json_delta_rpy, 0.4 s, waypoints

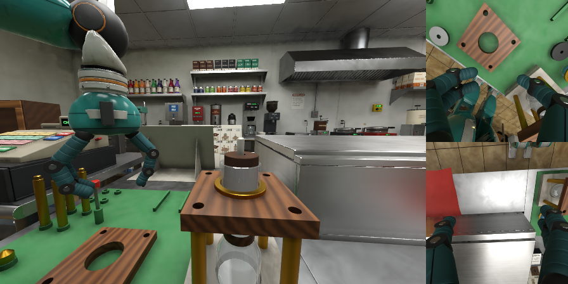R 378 -321 360, 0 0 -100, 0 100 0, 126, tips 0 -75 146, 12 74 147, -12 74 147. L 413 190 172, 0 -1 -100, 63 -78 1, 57, tips 0 39 141, 12 -35 136, -12 -35 136. Base. Head 5 7. Camera 201 8 275, 99 8 -13, 8 -100 0

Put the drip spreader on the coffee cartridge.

{"right": {"position": {"x": -0.3, "y": -0.1, "z": 0.0}}, "left": {"position": {"x": -15.3, "y": 59.3, "z": -39.6}, "rotation": {"roll": -0.1, "pitch": 0.0, "yaw": 7.5}, "thumb": {"thumb_x": 0.0, "thumb_y": -1.8, "thumb_z": -6.3}, "index": {"index_x": 0.0, "index_y": -1.0, "index_z": 0.0}, "middle": {"middle_x": 0.0, "middle_y": -1.0, "middle_z": 0.0}}}
